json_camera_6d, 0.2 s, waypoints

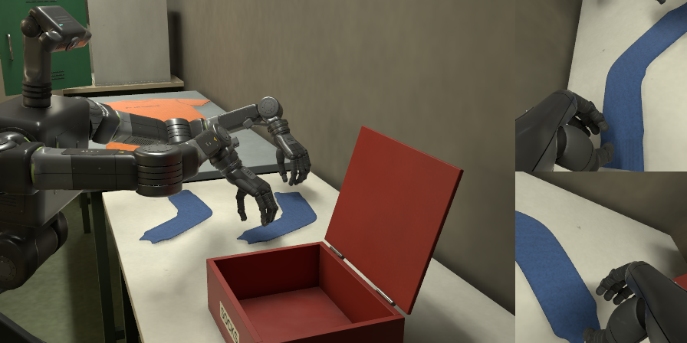R -5 116 1541, 1 96 30, 95 8 -30, 47, tips 15 16 124, 21 78 126, 4 78 125, -12 78 122, -28 81 109. L 93 25 1823, 0 95 30, -62 -23 75, 18, tips 16 -33 123, 21 -64 125, 4 -68 125, -12 -70 122, -28 -71 109. Base. Camera 620, -1 -95 -30
{"right": {"position": [-0.005, 0.116, 1.541], "rotation": [0.309, -0.284, 0.908, 0.951, 0.082, -0.299], "gripper": 0.047, "thumb": [0.015, 0.016, 0.124], "index": [0.021, 0.078, 0.126], "middle": [0.004, 0.078, 0.125], "ring": [-0.012, 0.078, 0.122], "little": [-0.028, 0.081, 0.109]}, "left": {"position": [0.093, 0.025, 1.823], "rotation": [-0.786, 0.190, -0.588, -0.618, -0.235, 0.750], "gripper": 0.018, "thumb": [0.016, -0.033, 0.123], "index": [0.021, -0.064, 0.125], "middle": [0.004, -0.068, 0.125], "ring": [-0.012, -0.070, 0.122], "little": [-0.028, -0.071, 0.109]}, "base": [0.000, 0.000, 0.000]}

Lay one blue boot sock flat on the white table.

{"right": {"position": [-0.004, 0.116, 1.543], "rotation": [0.140, -0.299, 0.944, 0.990, 0.025, -0.138], "gripper": 0.047, "thumb": [0.015, 0.015, 0.124], "index": [0.021, 0.078, 0.126], "middle": [0.004, 0.078, 0.125], "ring": [-0.012, 0.079, 0.122], "little": [-0.028, 0.081, 0.109]}, "left": {"position": [0.093, 0.025, 1.824], "rotation": [-0.660, 0.228, -0.716, -0.751, -0.196, 0.630], "gripper": 0.029, "thumb": [0.015, -0.025, 0.125], "index": [0.021, -0.069, 0.126], "middle": [0.004, -0.069, 0.126], "ring": [-0.012, -0.070, 0.122], "little": [-0.027, -0.071, 0.109]}, "base": [0.000, 0.000, 0.000]}
